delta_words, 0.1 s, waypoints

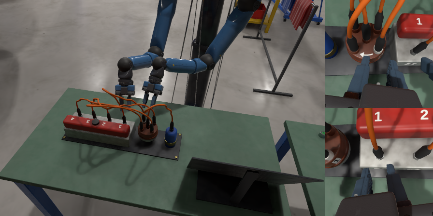R -165 788 803, 0 83 -55, -100 0 1, 27. L -48 760 793, -24 73 -64, -94 0 35, 31. Base. Camera 930, 2 70 72, 100 -3 0

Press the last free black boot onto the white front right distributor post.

R right 3 up 24 away 61 tipnear 6 open 10 L right 29 up 16 away 52 tipaway 0 open 6 B500500500
